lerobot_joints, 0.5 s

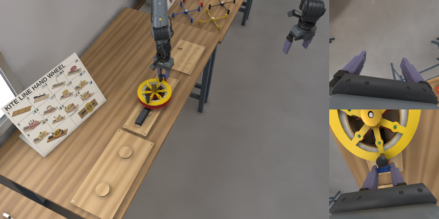R joints 1 63 -53 65 -33 -7 -59, 214 -573 885, 0 0 -100, -71 -70 0, 34. L joints 16 -10 -31 84 0 -103 32, 462 -18 1117, 0 0 -100, 0 100 0, 94. Torso joints 743. Base. Camera 1260 -938 2097, -55 20 -81, 34 94 0
{"right_j1.pos": 0.9, "right_j2.pos": 63.0, "right_j3.pos": -53.3, "right_j4.pos": 64.9, "right_j5.pos": -33.0, "right_j6.pos": -6.5, "right_j7.pos": -59.4, "right_grip.pos": 36, "left_j1.pos": 16.2, "left_j2.pos": -10.0, "left_j3.pos": -30.5, "left_j4.pos": 84.1, "left_j5.pos": -0.4, "left_j6.pos": -103.0, "left_j7.pos": 32.3, "left_grip.pos": 100, "t1.pos": 742.9, "forward.pos": 0.0, "left.pos": 0.0, "turn_left.pos": 0.0}

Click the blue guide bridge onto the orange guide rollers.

{"right_j1.pos": 0.6, "right_j2.pos": 60.8, "right_j3.pos": -53.9, "right_j4.pos": 63.1, "right_j5.pos": -31.5, "right_j6.pos": -6.9, "right_j7.pos": -60.2, "right_grip.pos": 26, "left_j1.pos": 16.0, "left_j2.pos": -9.8, "left_j3.pos": -30.5, "left_j4.pos": 84.4, "left_j5.pos": -0.4, "left_j6.pos": -103.1, "left_j7.pos": 32.3, "left_grip.pos": 100, "t1.pos": 742.7, "forward.pos": 0.1, "left.pos": 0.1, "turn_left.pos": 0.0}
